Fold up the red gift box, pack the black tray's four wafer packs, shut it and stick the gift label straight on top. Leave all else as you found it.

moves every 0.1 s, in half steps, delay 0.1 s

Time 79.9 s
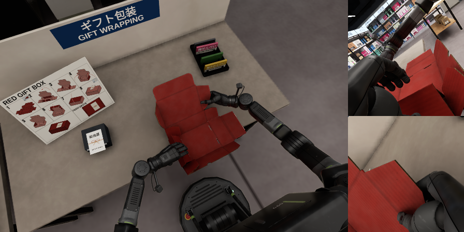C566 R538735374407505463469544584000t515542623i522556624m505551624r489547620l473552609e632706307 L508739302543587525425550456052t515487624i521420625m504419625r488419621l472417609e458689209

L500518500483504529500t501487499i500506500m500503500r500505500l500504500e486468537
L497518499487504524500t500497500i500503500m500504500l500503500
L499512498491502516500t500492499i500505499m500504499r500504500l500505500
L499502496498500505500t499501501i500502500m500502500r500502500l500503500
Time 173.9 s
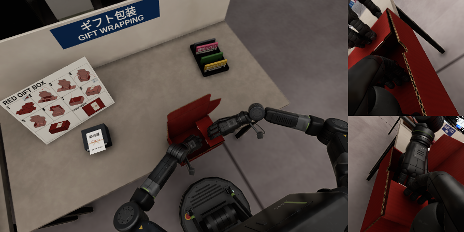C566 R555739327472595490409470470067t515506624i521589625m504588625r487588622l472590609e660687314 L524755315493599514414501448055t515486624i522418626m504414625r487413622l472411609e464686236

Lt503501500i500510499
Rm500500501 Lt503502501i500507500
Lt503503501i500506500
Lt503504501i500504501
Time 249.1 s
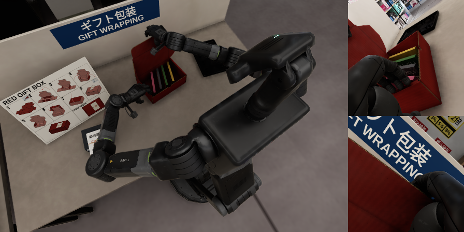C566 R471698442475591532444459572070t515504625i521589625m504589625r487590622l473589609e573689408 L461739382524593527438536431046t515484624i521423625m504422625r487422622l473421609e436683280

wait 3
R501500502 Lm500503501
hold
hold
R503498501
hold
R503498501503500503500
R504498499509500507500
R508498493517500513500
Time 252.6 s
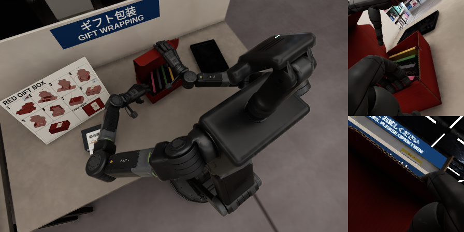C566 R481711430448553567466415542096t515486622i521607624m503609624r487609620l472609599e594710391 L461739382523593527438536430046t515484624i521423625m504423625r487422622l473421609e436683281

R498530505i500507496l500503497
R498522507497500497500i500504497l499503497
R500502506491500493500i500501498m501499500
R497480510480500486500t500501500i500490504r501498501l499495504
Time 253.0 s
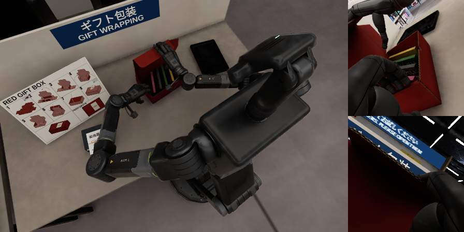C566 R481714430448553567467415541096t515483620i521616620m503614622r487613619l472611597e594710391 L461739382523593527438536430046t515484624i521423625m504423625r487422622l473421609e436683281

R495460515472500480500t500505502i500488505m500497501r500497501l500494504e481474535
R493450515468500475500t500506502i500490504m500497501
R493454515470500475500t500505502r500498501
R493462509473500478500t500503501i500499500r500499500l500501499
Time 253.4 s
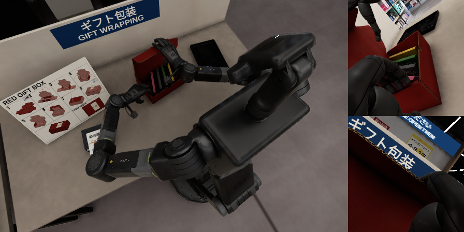C566 R480707431456570557457428555096t515487621i521602625m504610623r487611620l472605601e590706396 L461739382524593527438536430046t515484624i521423625m504423625r487422622l473421609e436683281

R497470503477500483500t500502500m500499500r500499500l500502499 Lm500503501
R501476497481500488500t500503501i500498501m500498501r500499500
R503480497486500490500t500505502i500498501m500497501r501500500
R504484499491500493500t500498501i500503500m500497502r500497502l500496503
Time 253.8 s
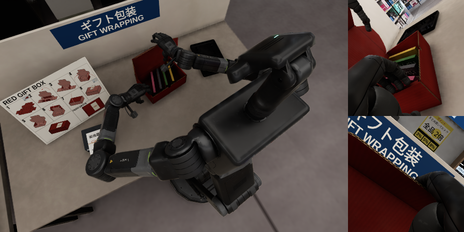C566 R480701431467584542448446566096t515491623i521600626m504608624r487609620l472607600e583700402 L461739382524593527438536431046t515484624i521423625m504423625r487422622l473421609e436683281

R504492501494500496500m500497501
R503498501t500498500m500497501r500496501
Rt501512503i500495502m500497501
Rt501500500i500502499m500499500
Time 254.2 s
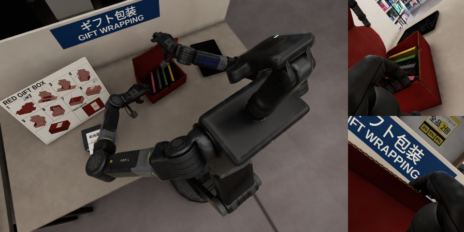C566 R480700431469587539447450568096t514489623i521602626m504605625r487606622l472603603e582699403 L461739382524593527438536431046t515484624i521423625m504423625r487422622l473421609e436683281

R508500506t500502501i500501500r500496500l500498501 L501504497
R522500513t500506501i500499500m500497500l500497502 L503494497
R535498521t500501500i500497500m500498500r500498500l500501499e537494514 L504478494494498500500
R545498526t500501499i500497500m500495500r500497500l500501500 L502456493493492498500
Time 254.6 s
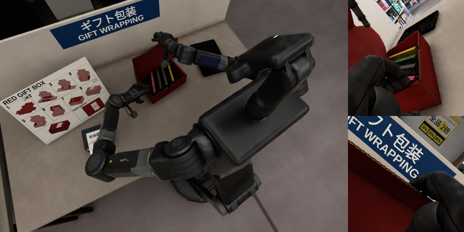C566 R483700433469587539447450568089t515497625i521600626m504602625r488601622l472601604e586698404 L461738382523594526438535430045t515484624i521423625m504424626r487422622l473421609e435682280

R552496528t500503501i500498501m500499500r500495500l500496502 L497448492491482493500t500498500i500501500r500502500l500501500e481460481
R554498527t500498500i500499500m500498500r500498500l500502499 L492454494486470486500i500502500m500499499
R552498528t500503499i500497499m500495500r500495500l500499501 L486460497482460479500
R551498529t500504499i500499499m500495500r500495500l500496502 L482460496479452476500m500499500
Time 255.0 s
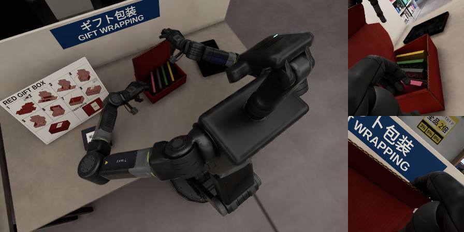C566 R493700439469587539447450568086t515497626i521597626m504599625r488598622l472602604e598697406 L460729381527594522453533418042t515482624i521424625m504425625r487424622l473422609e431674276

R549498529t500507499i500497500m500495500r500495500 L480458497478450474500t500499500m500501500r500502500l500502500
R546498528498498501500t500502499i500495500m500495500r500495500l500493503 L477454495478448474500t500492499i500504500m500502500
R541496526494498502500t500503500i500496500m500495500r500495500l500492503e544482510 L479456495478448474500t500500501i500501500m500500501r500503500l500503500
R534496524492500503500t500504500i500497500m500495500r500496500e538480510 L479456495478448474500t500492499i500505500m500503500
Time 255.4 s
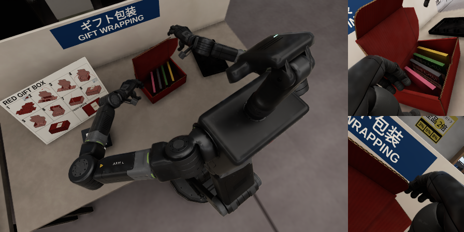C566 R503700445469587538446451568074t515503624i521592626m504592625r488590621l472594607e608695408 L455720380536591519492523403036t515478624i521427625m504426625r487425622l473423609e429665271

R525494523489498504500t500505500i500496500m500495500r500495500l500494501 L482456496475450473500t500501500i500501500m500502500
R518494521485498505500m500495500 L479456495475448473500
R511494519481496507500t500504500i500496500m500495500r500495500l500495500 L480460497478448474500
R505494515477496506500t500504500i500496500m500495500 L484462502481446477500
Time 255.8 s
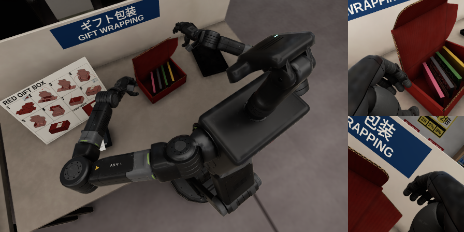C566 R507699449466589531447455571065t515507624i521588626m504586625r488585621l472587609e612692409 L452712379545587519527506404034t515477624i521429625m504428625r487427622l473425609e428659270

R503490514475496507500t500504500i500496500m500495500r500495500l500495500 L490468512486442479500
R501492515475496507500t500504500i500496500m500496500 L494474524492440484500
R499492515476496509500t500504500i500496500m500495500r500495500l500495500 L497480533496438489500r500503500l500503500
R499492515476496509500t500504500i500495500m500496500 L498482537499436492500t501493499i500504499m500502499
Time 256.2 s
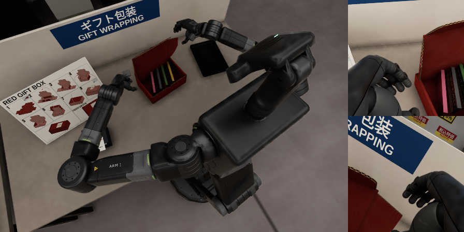C566 R507698452461591514446465577055t515512624i521583626m504580625r488580621l472581609e613688411 L448706382548583529563491423035t515479624i521428625m504428625r487427622l473425609e427658271

R501494515475496507500t500504500i500495500m500495500r500495500l500495500 L499484539499438492500t500499500i500502500m500502500
R501492515475496507500t500504500i500495500m500496500 L499482539499438492500t500499500m500501500r500502500l500502500e503520569
R501494515476496509500t500504500i500494500m500495500r500495500l500495500 L501482538500440494500t500491498i500505499m500503499e506518576
R499492515476496509500t500504500i500494500m500496500 L500482536500440494500t500500501i500501500m500502500e511516583
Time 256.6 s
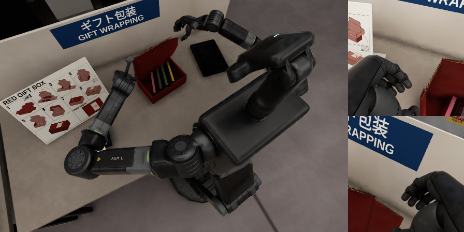C566 R507697455456590496445477581044t515517624i521577626m504574625r488575622l472576609e612686413 L447702391535581548590485458031t515476624i521430625m504429625r487430622l473428609e428663282

R499492515477494508500t500504500i500494500m500495500r500495500l500496500 L501486533500446494500t500497500i500502500e514514580
R498494513477494508500t500504500i500495500 L502490529499454496500t501489497i500506499m500504499
R492506507479496506500t500505500i500494500m500496500r500495500l500496500 L504502528499466496500t500498500i500503500m500504500r500503500l500503500
R482524496484496502500t500505500 L504520530499480498500t500497500i500501500m500501500
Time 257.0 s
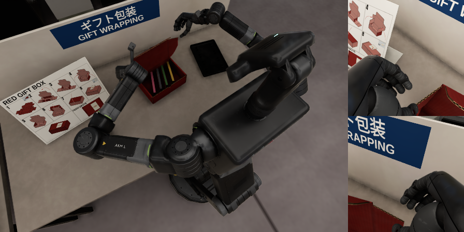C566 R506696458451584476443489582031t516522625i521569626m504568625r488569622l472571609e610684415 L446700399516580558598481499016t516466622i521436624m504434624r487432622l473429609e431667301

R472542487487494498500t499505500i500496500m500496500r500496500l500496500 L507538531499490498500t499506502i500498501m500500501l500501500
R465554481490494497500t499505500 L507544531t500498500i500501500m500501500l500501500
R465552481494496496500t500506499i500496499 L506538528t501489497i500506499m500504499
R472544482496496495500t501512497i500493498m500496499 L505528520t500502500i500499500m500501500
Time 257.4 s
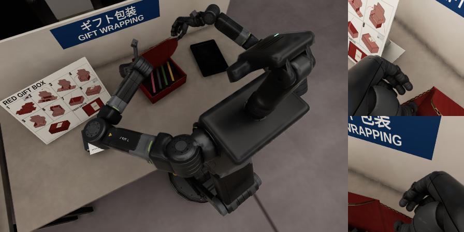C566 R501704456452582467440497580021t515528625i521564626m504564625r488564622l472567609e605686414 L447706406513580559598480506019t515469624i521436625m504434625r487434622l473431609e434670307

R483526487t500504500i500495500m500495500r499495500l500495500 L504516511t499501502i500502501m500504501r500505500l500504500
R494510494t500501501m500495500 Li500502501
Rt499500501i500498501m500496500r500495500l500495500 Lt500498501i500504500m500505500r500506500l500504500
R501498497500500500500t500503500i500495500m500495500r500495500l500495500 L501498497t500495500i500506500m500506500r500506500l500504500
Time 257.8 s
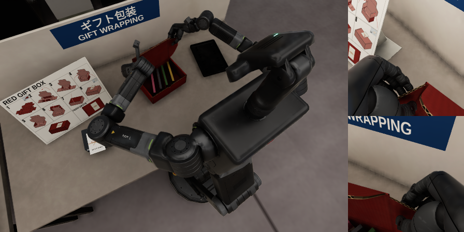C566 R496711453455582465439500579009t515534624i521558625m504559625r487560622l472562609e601688413 L448711409513580559598480506012t515467625i521440626m504439626r487439622l473436609e436672310

Rt500504500i500495500m500495500r500495500l500496500 Lt500494500i500505500m500505500r500506500l500504500
Rt500504500i500494500m500495500r500495500l500495500 Lt500495500i500505500m500505500r500506500l500504500
Rt500504500m500495500r500495500l500495500 Lt500494500i500506500m500501500r500506500l500504500
Rt500501500i500497499m500499500r500495500l500494500 Lt500494498i500503499m500502499r500505500l500507500
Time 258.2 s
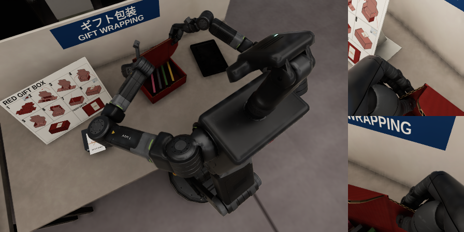C566 R496711453455582465439500579001t515538624i521553626m504553626r487554622l472556609e601688413 L448711409513580559598480506002t515462625i521445626m504445626r487446622l473441609e436673310

Rt501512496i500493497m500498498r500495500l500494500 Lt502483493i499508496m500504498r501503499l500507500
Rt503522490i499488494m500496496r501497499 Lt503473487i499512493m500507496r501506498
Rt503528487i499485493m500494496r501495498 Lt504472486i499513493r501506497
Rt503526487 Lt503472487i499514494m501507497l500502500
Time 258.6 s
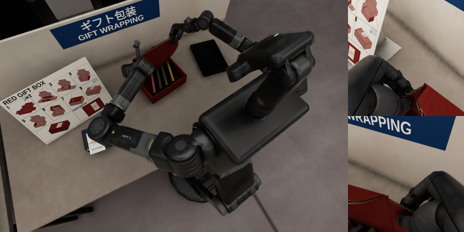C566 R496711453455582465439500579000t515539624i521552625m504552624r487551622l472550609e601688413 L448711409513580559598480506000t515460624i521447625m504446625r487448622l473448609e436673310

Rm500494497
Rt502526488m500494498
Ri495485493
Rm501495498
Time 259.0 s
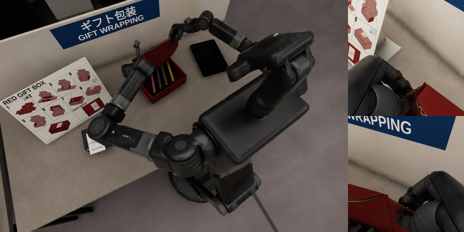C566 R496711453455582465439500579000t516539624i524551625m504551624r487550622l472550609e601688413 L448711409513580559598480506000t515460624i520447625m504447625r487448622l473449609e436673310

hold
hold
R503498497499508498500
R502498495497518499500
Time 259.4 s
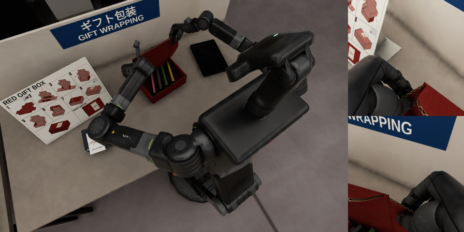C566 R496711453455582465439500579000t515539624i519552625m504551625r487550622l472550609e601688413 L448711409513580559598480506000t515460624i520447625m504447625r487448622l473449609e436673310

R506498492495530498500
R507498489493540498500
R507498485492550496500
R507498483492558496500i501486494r501494497l501499500
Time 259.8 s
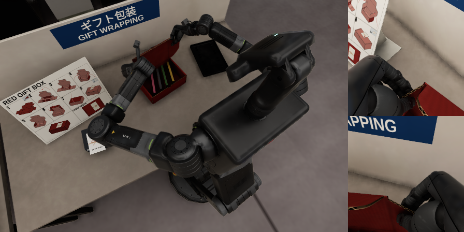C566 R497711452448582474459504591000t515539624i519551625m504551625r487550622l472550609e602691411 L448711409513580559598480506000t515460624i520447625m504447625r487448622l473449609e436673310

R505498483487560500500
R500498483484558504500e468524482
R498498482482558504500e460520483 Le498494501
R499498479483558506500 L503498497502498499500
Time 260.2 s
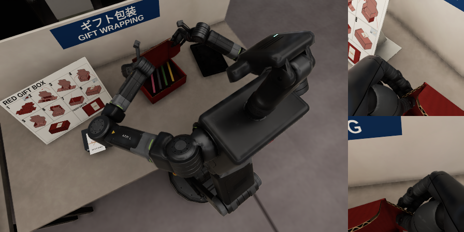C566 R498711449441580490500512599000t516538624i525550625m504551625r487550622l473549609e598696407 L448711409512580559598480506000t515460624i520447625m504447625r487448622l473449609e436673310

R500500477488558513500 L510498492506486500500
R503502471495556521500 L519500487512474498500
R504504469498556524500 L525504487517460494500
R504506469501554525500t503529487m500497499r502496498l500499500 L529506487520454491500
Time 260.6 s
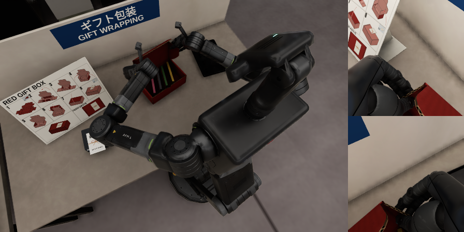C566 R498711445433574512538521590000t516537625i525549625m504551624r487550621l473549609e591703400 L450711408505576564596479518000t515460624i520447625m504447625r487448622l473449609e437674311

R503506471501550525500e473530454 L528506490522454490500
R501506474500544523500 L525506493522460490500e538548516
R500502481500532519500 L520506497518472491500e534548507
R497500486499520515500r500496498l501498499 L514504497513482493500e526538501
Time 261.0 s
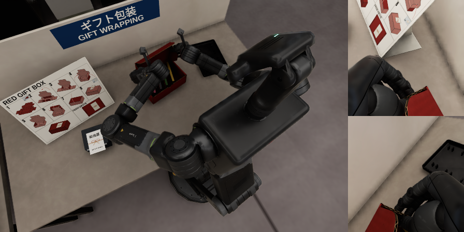C566 R499712441432563536563527572000t516537624i525549625m504552625r488552622l473549610e585709391 L454712406486567573585471543000t514460624i520447625m505445625r486446623l473449609e444682315

R497498492500510511500 L508502499509492495500
hold
R497496497 Lt504472487i500512495r502508496
Ri495487494m500495498l501498499
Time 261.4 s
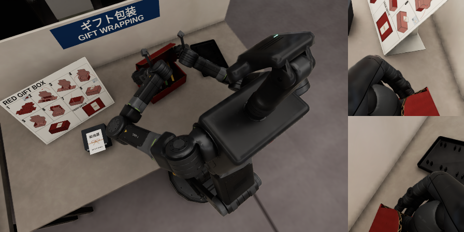C566 R499713440432561542568529568000t515537624i525549625m504552625r487552621l473549609e583711388 L454712405481565574582469548000t514461624i520447625m505445625r486446623l473449609e448687316

hold
R499498496500498506500i493486493 L506500500505502496500
R504504488506496511500t504530486i493485492l501498499 L512506492511504500500e507524478
R513512478515496518500 L519516482520506508500e515546459
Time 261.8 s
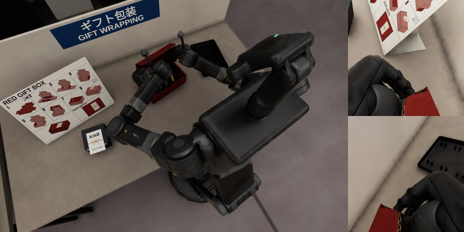C566 R499713440432560542567529568000t515537624i525549625m504552625r487552621l474549609e583711388 L454713405481564575582469548000t514461624i521447625m505445625r487445622l473449609e448687316

R524528466524494525500i496487494l502499499 L529530468531508516500e524566436
R532542459532492531500i500491496 L535544460538508523500e534576418
R535556456537490531500i502492497e602530434 L536558457539510526500e554586402
R530562459534488528500e586528420 L533562463534512524500e577588394
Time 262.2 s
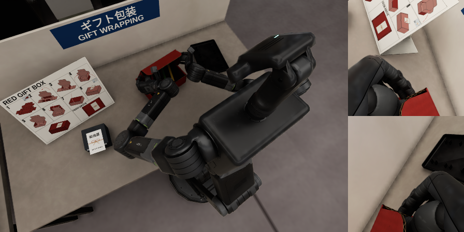C566 R505719433421534551559523577000t514537624i520550625m504553625r487553622l474550609e602717378 L460719398475539588589475537000t514461624i521447625m505445625r487445622l473448609e456703300

R522558467523490522500t506529487i500490496l501499499e559524422 L528558471525512517500e585578404
R515546478512492515500i499489495m501493497r502493497l500499499e533516439 L520548480516510509500e574554427
R506530487503494508500 L512532492507506502500e542528457
R502516493 L508518497t507472488i499511496l501503499
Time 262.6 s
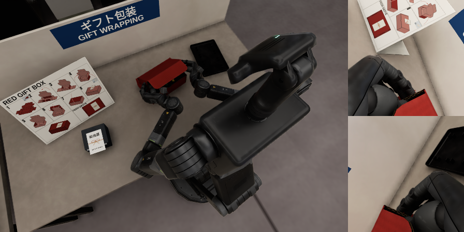C566 R509726429416516552554517582000t514538624i521550625m505554626r488554622l474551609e609721366 L463726393474523594593481531000t512461624i521447625m505444626r487444623l472448609e470715286

hold
Rt507529487r500493496
R499508496495496498500 Lt505481493i499507497m500507497r501506497l500501499
R499508496496494495500e504500494 L505510502t501495498i500502499m500502499r500501499l500501500e503502490
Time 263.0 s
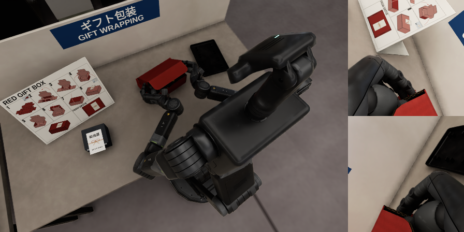C566 R509726429416516552554517582000t514538624i521550625m505554626r488554622l474551609e609721365 L463726393473522594593481531000t513461624i522447625m505444626r487444623l473448609e470716286

R499508496496492495500l499499500e505502490 L507508502t500501500i500499500m500499500r500499500l500499500e510506488
R499508496496492495500e507502489 L507506502496506495500t500501500i500499500m500498500r500498500l500498500e513506489
R499506496497492492500e505502490 L505504502t500499500m500499500r500499500l500499500e512506492
R497506497497492492500 L503502503t500500499i499500500m500499500r500499500l500498500e514506493
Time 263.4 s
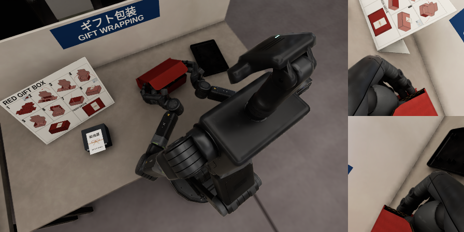C566 R509726429415517550553515584000t514538624i521551625m505554626r487554622l473551609e610722363 L464726393475523594593480530005t512463624i522445626m505442626r487442623l473447609e473717285

Re506502492 Lt500505500i500495500m500495500r500495500l500494500e517508494
Rt508529487l500498499 L504500501t502510500i500489500m500491499r500492499l500490500
R499508496 L507498495t502504500i499495499m499497499r500497499l500494500e519508489
L514496480t502505500i499493499m499496499r500495499l500493500e533512473
